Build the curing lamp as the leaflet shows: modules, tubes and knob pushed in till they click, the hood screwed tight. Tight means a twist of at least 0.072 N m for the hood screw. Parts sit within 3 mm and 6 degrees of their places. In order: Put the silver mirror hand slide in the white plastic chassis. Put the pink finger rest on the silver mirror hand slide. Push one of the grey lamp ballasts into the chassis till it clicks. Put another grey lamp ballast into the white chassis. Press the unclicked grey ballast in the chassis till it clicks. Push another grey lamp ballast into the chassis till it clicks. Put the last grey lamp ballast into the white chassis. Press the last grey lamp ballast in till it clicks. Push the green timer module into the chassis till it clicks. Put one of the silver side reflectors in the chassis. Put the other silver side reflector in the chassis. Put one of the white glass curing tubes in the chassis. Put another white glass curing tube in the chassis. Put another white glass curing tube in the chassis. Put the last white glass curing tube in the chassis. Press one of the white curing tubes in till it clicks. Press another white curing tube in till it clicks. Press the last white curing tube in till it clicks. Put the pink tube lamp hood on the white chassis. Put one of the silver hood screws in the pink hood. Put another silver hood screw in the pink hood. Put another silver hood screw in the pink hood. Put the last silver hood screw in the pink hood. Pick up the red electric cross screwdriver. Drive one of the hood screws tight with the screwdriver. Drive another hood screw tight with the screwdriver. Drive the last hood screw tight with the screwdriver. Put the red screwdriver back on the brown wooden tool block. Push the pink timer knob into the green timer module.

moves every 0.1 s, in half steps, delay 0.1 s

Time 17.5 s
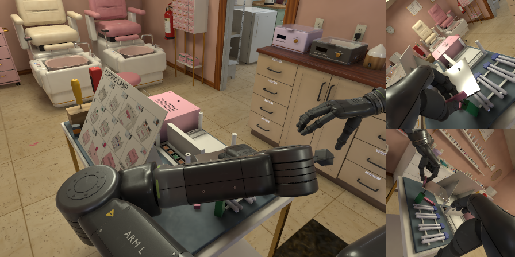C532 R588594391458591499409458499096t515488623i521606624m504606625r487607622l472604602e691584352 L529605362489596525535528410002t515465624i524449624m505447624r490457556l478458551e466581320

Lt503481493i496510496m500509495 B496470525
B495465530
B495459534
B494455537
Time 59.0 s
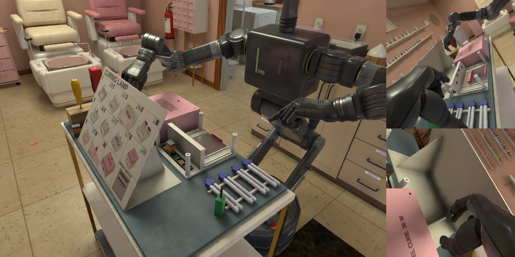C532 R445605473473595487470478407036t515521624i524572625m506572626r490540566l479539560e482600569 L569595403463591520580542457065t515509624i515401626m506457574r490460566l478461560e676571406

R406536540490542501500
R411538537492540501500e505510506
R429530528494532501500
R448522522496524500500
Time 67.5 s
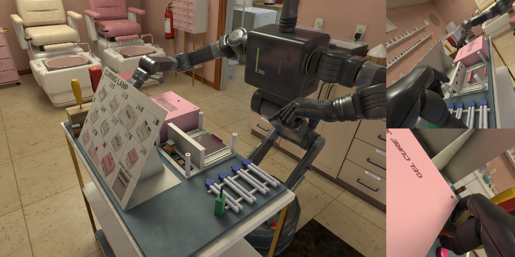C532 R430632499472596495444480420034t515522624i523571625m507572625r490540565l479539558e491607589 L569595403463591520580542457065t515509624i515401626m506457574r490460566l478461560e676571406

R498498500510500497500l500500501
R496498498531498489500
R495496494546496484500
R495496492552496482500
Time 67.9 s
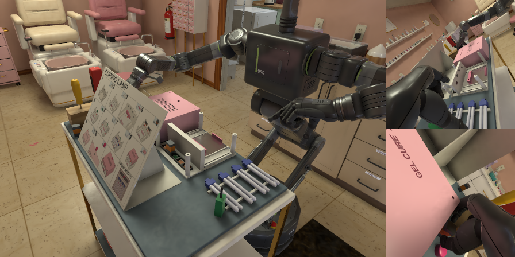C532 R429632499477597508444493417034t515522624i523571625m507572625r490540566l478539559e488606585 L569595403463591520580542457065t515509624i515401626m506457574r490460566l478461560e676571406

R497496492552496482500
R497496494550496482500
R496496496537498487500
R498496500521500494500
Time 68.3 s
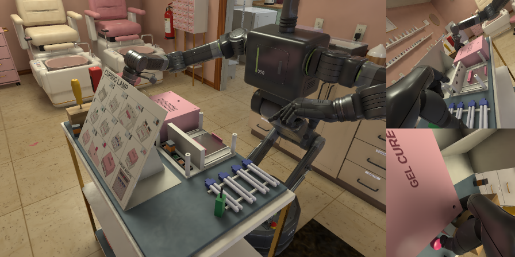C532 R429632499488590541448530420034t515522624i523571625m507572625r490540566l478539559e482600567 L569595403463591520580542457065t515509624i515401626m506457574r490460566l478461560e676571406

hold
hold
R502498502
Rt500503500i500498500m499497500
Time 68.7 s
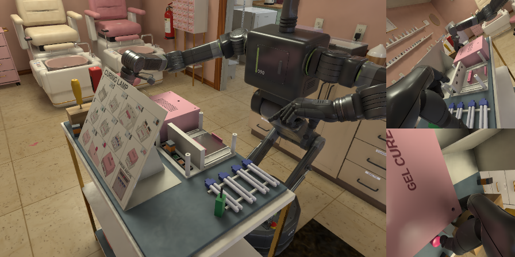C532 R429631499489588546448535422034t515522624i523571625m507572625r490540566l478539559e481598562 L569595403463591520580542457065t515509624i515401626m506457574r490460566l478461560e676571406

Rt500508500i500492500m499492500
Rt500512500i500489500m500488500
Rt500511500i500489500m500489500
Rt501505498i500499499m500499499
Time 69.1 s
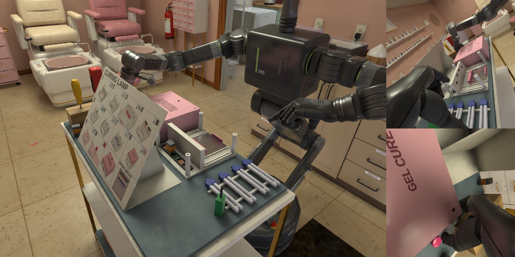C532 R429631499489588546448535422019t515529625i524564626m506563626r490540566l478539559e481598562 L569595403463591520580542457065t515509624i515401626m506457574r490460566l478461560e676571406

Rt502516494i499495497m499497497r500500497l501500498
Rt503526489i498491495m499492494
Rt502523491i498488496m500490495r500500497l501501497
Rt502522492i498485496m500487495r500500497
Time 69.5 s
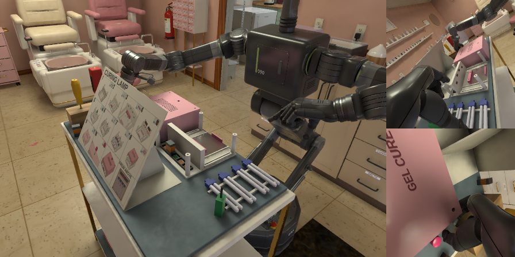C532 R429631499489588546448535422016t516534623i523565625m506564625r490540563l479540557e481598562 L569595403463591520580542457065t515509624i515401626m506457574r490460566l478461560e676571406

Rt502521492l500500498
Rr500500497l500500498
Rl500500498
Rr500501497l500501498
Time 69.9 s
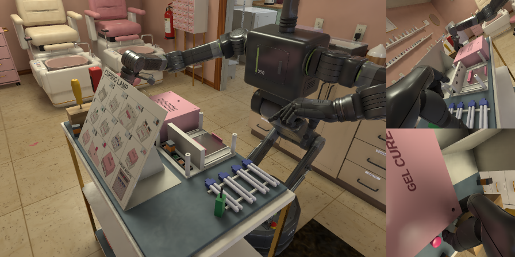C532 R429631499489588546448534422016t516533623i523564625m506563625r490540560l479540554e481598562 L569595403463591520580542457065t515509624i515401626m506457574r490460566l478461560e676571406

hold
Rr500501498l500501498
hold
R500494502
R500468502r500501499l500500499
R502436502
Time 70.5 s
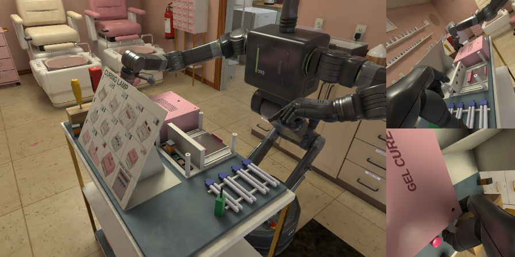C532 R429631499489588546448535422016t515533623i523564625m507563625r490541557l478541552e481598562 L569595403463591520580542457065t515509624i515401626m506457574r490460566l478461560e676571406

R502410502
R504396502
R510390497r499501499
R521396492498502500500e490448479
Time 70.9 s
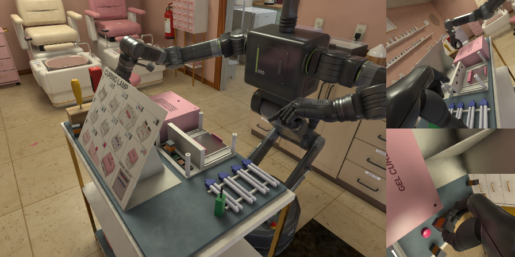C532 R429615499489588546448534422016t515533623i523564625m507563625r490542556l478541551e479591560 L569595403463591520580542457065t515509624i515401626m506457574r490460566l478461560e676571406

R550424476498506502500
R577456462498510504500e497482484
R596480452496512504500e497480488
R599490450496512502500e497468490
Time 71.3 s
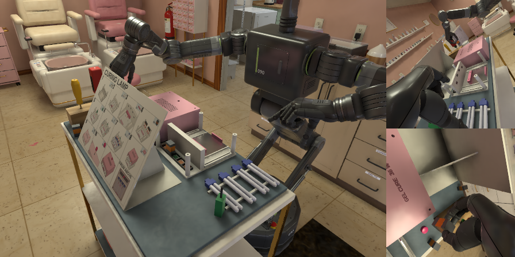C532 R441599492490589545444532424016t515533623i523564625m507563625r490543556l478541551e477583555 L569595403463591520580542457065t515509624i515401626m506457574r490460566l478461560e676571406

R597496444496512502500e498460480
R594498438496514502500e499454464
R582498427494514501500e502448448
R573496416494514501500e510442435
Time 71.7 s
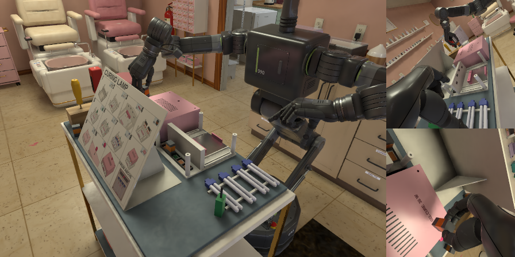C532 R460599480492590543436528428016t515533623i523564625m507563625r490543556l478541551e477574549 L569595403463591520580542457065t515509624i515401626m506457574r490460566l478461560e676571406

R560496407496514504500e517448421
R548496404496514504500e526468408
R539498399494514503500e535486397
R531498394494512503500e543488399
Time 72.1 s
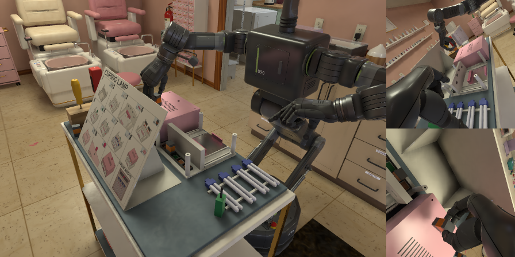C532 R471599463494591541430525434016t515533623i523564625m507563625r490543556l478541551e480567535 L569595403463591520580542457065t515509624i515401626m506457574r490460566l478461560e676571406

R529512398494512503500e548480404
R524528410496510504500e547488422
R515554443496506504500e530514448
R506578478t501521492i498486495m499488494e510540479
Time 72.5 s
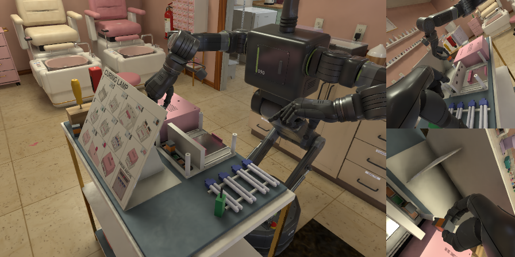C532 R478603439495592539423522440016t515533623i523564625m507563625r490543556l478541551e491565513 L569595403463591520580542457065t515509624i515401626m506457574r490460566l478461560e676571406

R500574498e498540500
R500556504498500500500
R500526504
hold
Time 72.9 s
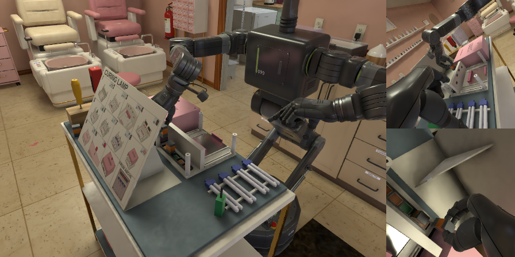C532 R478616438495592538423521440015t515533623i523564625m506563625r490543556l478541551e491571513 L569595403463591520580542457065t515509624i515401626m506457574r490460566l478461560e676571406

hold
R500498502
hold
R500506502502500498500
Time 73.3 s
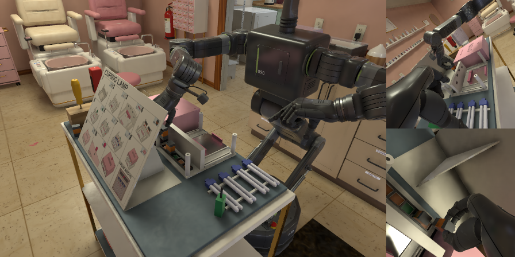C532 R478617438495592538423521440015t515533623i523564625m506563625r490543556l478541551e490572514 L569595403463591520580542457065t515509624i515401626m506457574r490460566l478461560e676571406

R502522502504502496500
R504534502508504495500
R504538504508504495500
R504534504506502495500
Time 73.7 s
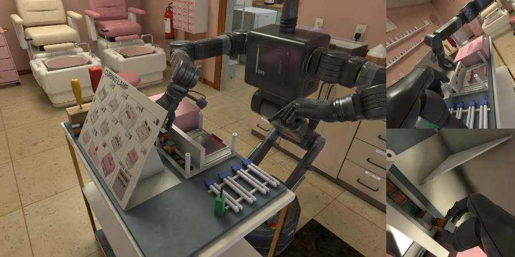C532 R478623438498591542422525442015t515533623i523564625m506563625r490543556l478541551e492575511 L569595403463591520580542457065t515509624i515401626m506457574r490460566l478461560e676571406

R502526502504502496500
R502518502
R500514502
R500510504
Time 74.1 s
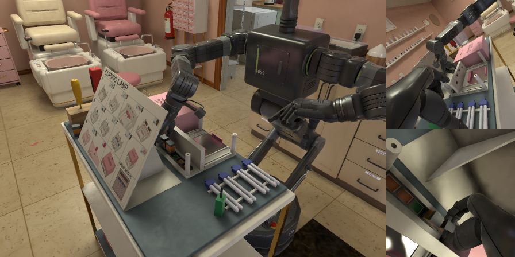C532 R479628438501589545422529444015t515533623i523564625m506563625r490543556l478541551e493577510 L569595403463591520580542457065t515509624i515401626m506457574r490460566l478461560e676571406

hold
hold
hold
Rt502511497i499493498m500494498
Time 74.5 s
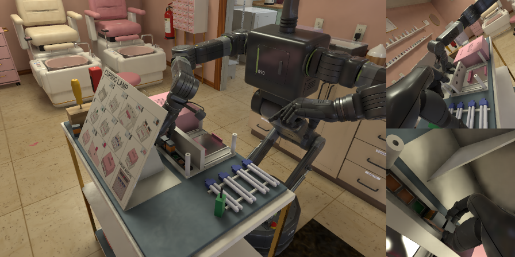C532 R479629438501590544422528444015t514532623i523563625m506562624r490543556l478541551e493578510 L569595403463591520580542457065t515509624i515401626m506457574r490460566l478461560e676571406

Rt500501500i500501500m500500501
Rt500499500m500501500
Rt500499500i500502500m500502500
Rt500499499i500502500m500502499
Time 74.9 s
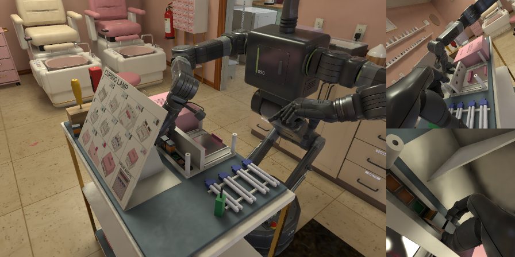C532 R479629438501590544422528444019t514530624i523564625m506563625r490543556l478541551e493578510 L569595403463591520580542457065t515509624i515401626m506457574r490460566l478461560e676571406

Ri500502500m500502500
R500498502
hold
hold
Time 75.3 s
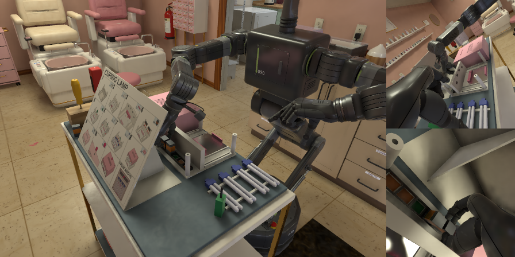C532 R478629438501590544422529444022t514529623i523567625m506566625r490543556l478541551e493578510 L569595403463591520580542457065t515509624i515401626m506457574r490460566l478461560e676571406

Ri500499500
R500488502
R500470502
R492466497
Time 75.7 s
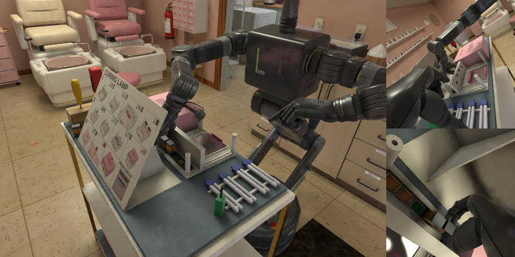C532 R478628438501590545422529444022t514529623i523566625m506566625r490543556l478541551e493578510 L569595403463591520580542457065t515509624i515401626m506457574r490460566l478461560e676571406

R481482488t500499501r500500501l500500501
R479500488t501498501i500501500m500501500r500498504l501499504
R489508493r500499503l500499503
R496512500i501501500m500501500r500498506l501498505
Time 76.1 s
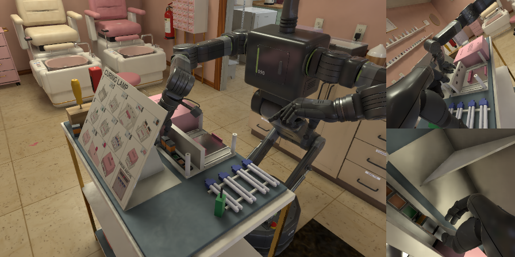C532 R475625436501589545422529444024t514528624i523566625m506566625r490541558l478541553e495576508 L569595403463591520580542457065t515509624i515401626m506457574r490460566l478461560e676571406

R498514502l500500503
R498514502t500499500r500500504l500501503
R498518502r500500502l501500502
R498520502r500500502l501500501
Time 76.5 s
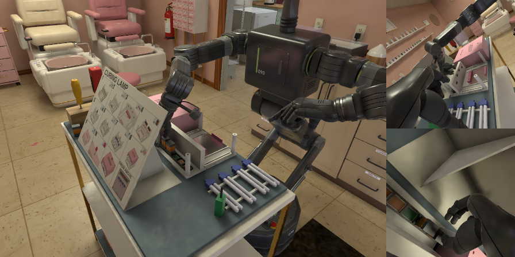C532 R475627435501590544422529444028t512524624i524567625m506567625r490541564l478541557e495577507 L569595403463591520580542457065t515509624i515401626m506457574r490460566l478461560e676571406

R498522504t504504500 L498498502
R498524506t506505500l500499501
R495528508t507505501
Rt509506501
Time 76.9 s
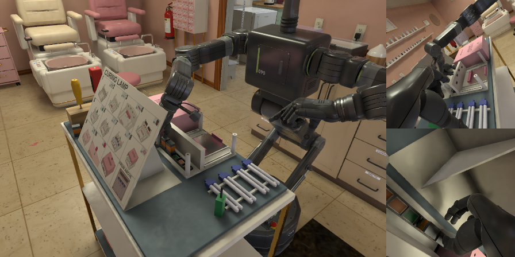C532 R475628434501589545422529444029t510523624i524567625m506567625r490540565l478539559e496577506 L570595403463591520580542457065t515509624i515401626m506457574r490460566l478461560e676571406

hold
Rt511508500
Rt512509500
hold
Rt513510499
Rt513511498
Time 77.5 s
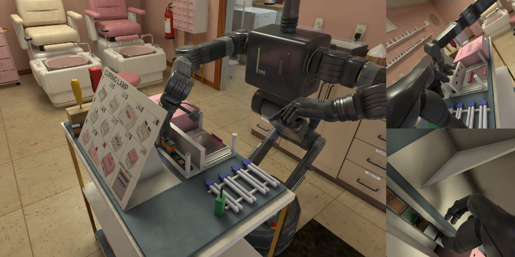C532 R475628434502589545423530444028t511523625i524567625m506567625r490540565l478539559e497577505 L570595403463591520580542457065t515509624i515401626m506457574r490460566l478461560e676571406

R497526510t514509498i500503500m500503500
R499512510t515503499i500507500m500508500
R501494512t515502499i500507500r500500501e487490515
R503466508t513500499
R503438506t510498500
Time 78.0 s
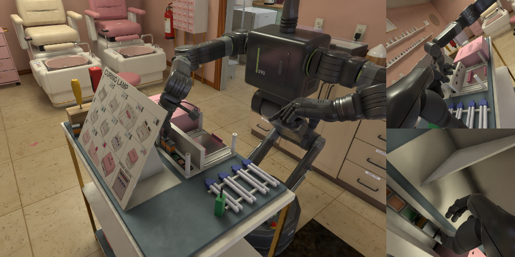C532 R474627436502589545422530444033t517525624i524573625m506573625r490540566l478539559e496576507 L569595403463591520580542457065t515509624i515401626m506457574r490460566l478461560e676571406

R497412514494500503500t496495501
R487408531489500507500t490495501
R469436562483500511500t490496500
R452470588475500514500t494498500e432496619
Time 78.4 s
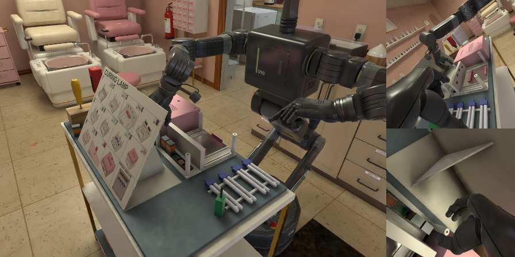C532 R474612438499591542422525443038t521521624i524574625m506575625r490540566l478539559e492569512 L569595403463591520580542457065t515509624i515401626m506457574r490460566l478461560e676571406

R443492604471500516500
R441498605470500518500
R440500597470500518500
R434500593470500518500
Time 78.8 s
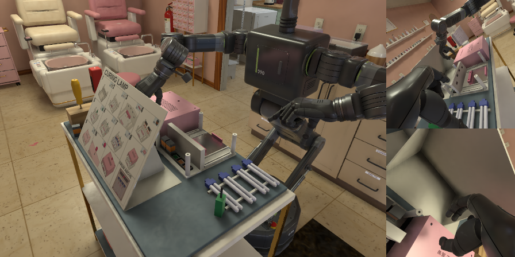C532 R462609456488596523420505440040t515519624i524574625m506575625r490540566l478539559e479570539 L569595403463591520580542457065t515509624i515401626m506457574r490460566l478461560e676571406

R426498586470500518500e491518630
R419500581470500518500e503516629
R411500575470498518500
R408502568471498516500
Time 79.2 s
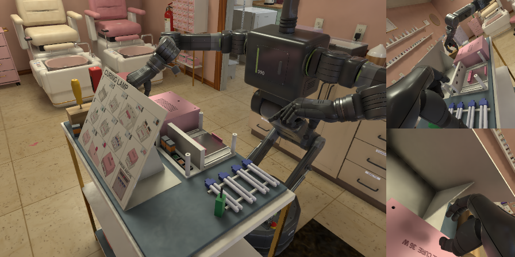C532 R445609475474596500422479442040t515519624i524574625m506575625r490540566l478539559e478576572 L569595403463591520580542457065t515509624i515401626m506457574r490460566l478461560e676571406

R407508558473500516500
R408512544475500514500
R414520515483500511500
R423528487490500505500e494514477
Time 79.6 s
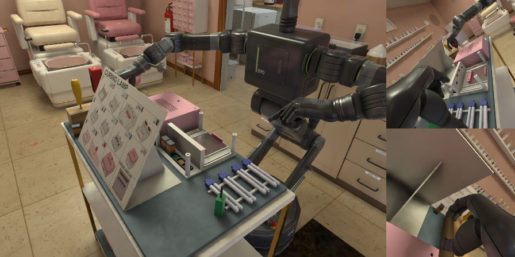C532 R427610484465592484425462446040t515519624i524574625m506575625r490540566l478539559e480579583 L569595403463591520580542457065t515509624i515401626m506457574r490460566l478461560e676571406

R431536464e488512451
R439534457
R449530460500500502500
R462526469
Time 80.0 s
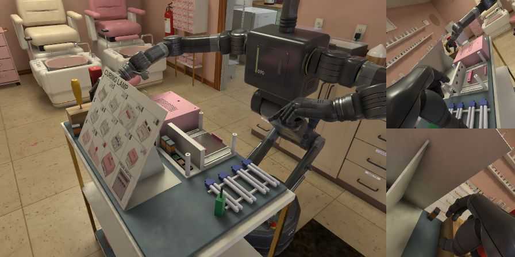C532 R411617478463591480426458448040t515519624i524574625m506575625r490540566l478539559e478583572 L569595403463591520580542457065t515509624i515401626m506457574r490460566l478461560e676571406

R479514482
R495504494
hold
hold
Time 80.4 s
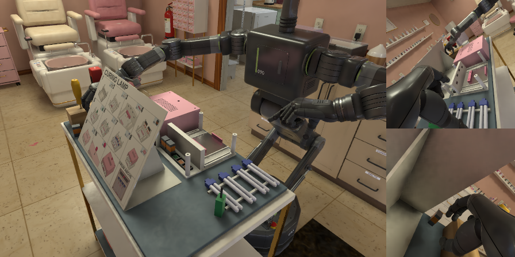C532 R407620475462590480426458448040t515519624i524574625m506575625r490540566l478539559e478584569 L569595403463591520580542457065t515509624i515401626m506457574r490460566l478461560e676571406

hold
R481508486t500497500i500502500m500502500
R462516471
R451524462t500498500
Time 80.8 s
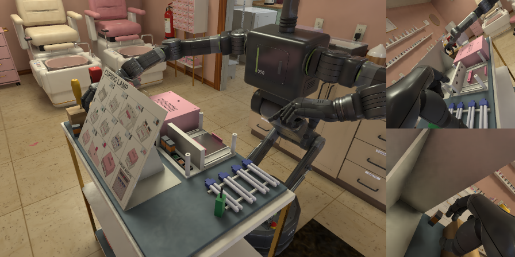C532 R406621474462590480426457448041t515519624i524575625m506575625r490540566l478539559e478584567 L569595403463591520580542457065t515509624i515401626m506457574r490460566l478461560e676571406

R449524462
R451526464
R455526466
R470532479
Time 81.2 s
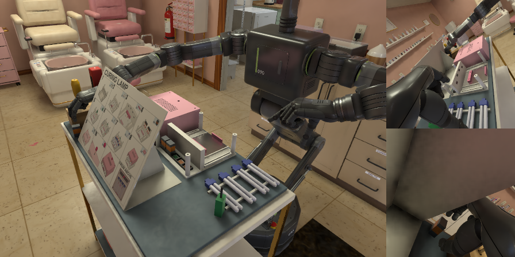C532 R394627465463591480426458448045t515517624i524576625m506577625r490540566l478539559e479586547 L569595403463591520580542457065t515509624i515401626m506457574r490460566l478461560e676571406

R487534493
R498524502
hold
hold
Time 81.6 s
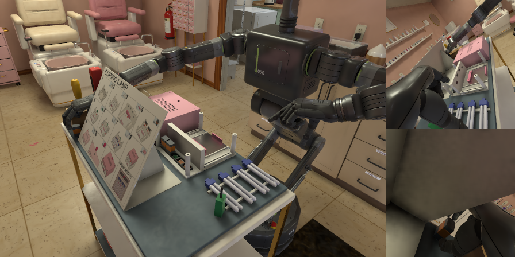C532 R391633463462590480426458448045t515517624i524576625m506577625r490540566l478539559e480589543 L569595403463591520580542457065t515509624i515401626m506457574r490460566l478461560e676571406

hold
hold
Rt500506500i500495500m500495500
R500498502t500512500i500489500m500489500
Rt500512500i500489500m500489500
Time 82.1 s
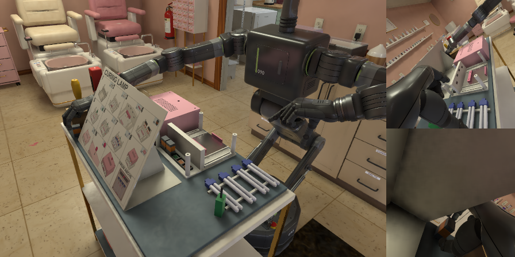C532 R391633463462590480426457448042t515518624i524575625m506575625r490540566l478539559e480589543 L569595403463591520580542457065t515509624i515401626m506457574r490460566l478461560e676571406

Rt500511500i500502500m500488500
Rt501504499i499498500m500499500
Rt502514496i498492498m500496497r500500498l501500499
Rt502523492i498486497m499490495r500500497l501501497
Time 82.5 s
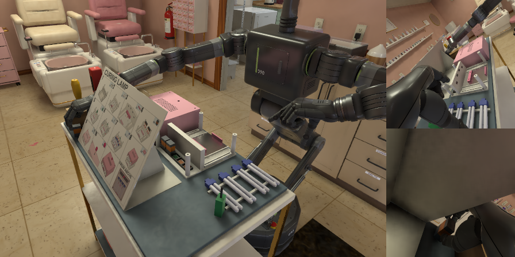C532 R391633463462590480426458448028t515526625i524570626m506568626r490540566l478539559e480589543 L569595403463591520580542457065t515509624i515401626m506457574r490460566l478461560e676571406

Rt502526490i498486496m499488494
Rt502527490i499485496m499487495r500500497l501500497
Rr500500497l500500498
Rl500500498
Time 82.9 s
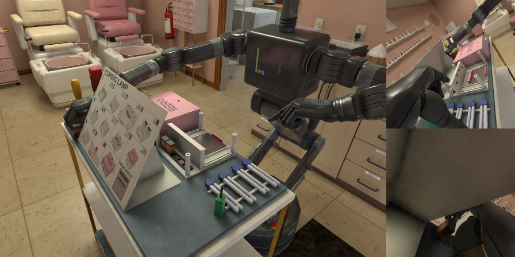C532 R391633463462590480426458448025t515528624i523568625m506566624r490540563l479540556e480589543 L569595403463591520580542457065t515509624i515401626m506457574r490460566l478461560e676571406

Rr500500497l500501498
hold
Rr500501497l500501498
hold
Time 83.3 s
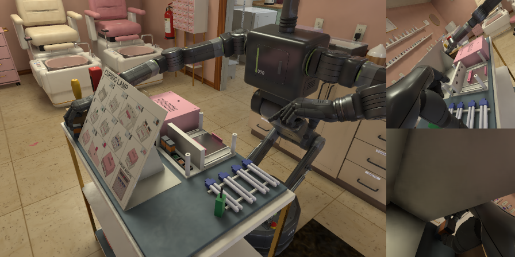C532 R391633463462590480426458448024t515527624i524567625m506566624r490540559l478541553e480589543 L569595403463591520580542457065t515509624i515401626m506457574r490460566l478461560e676571406

hold
R505488506r500501499l500501499
R513468511e489482531
R528458522e487478559
R547462538r500501499
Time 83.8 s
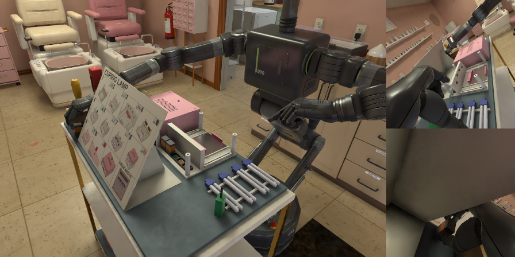C532 R392631463462590480426457448024t514527624i524567625m506566624r490542557l478542551e479587545 L569595403463591520580542457065t515509624i515401626m506457574r490460566l478461560e676571406

R560470549
R566472552
R568466552
R570456552500500498500
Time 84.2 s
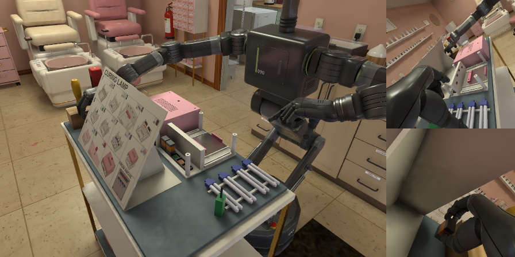C532 R403624472462590480426457448024t514527624i524567625m506566624r490542556l478542551e478586564 L569595403463591520580542457065t515509624i515401626m506457574r490460566l478461560e677571406

R574446554e509474581
R576440553e512468575
R579442535502490498500
R586448505504476498500
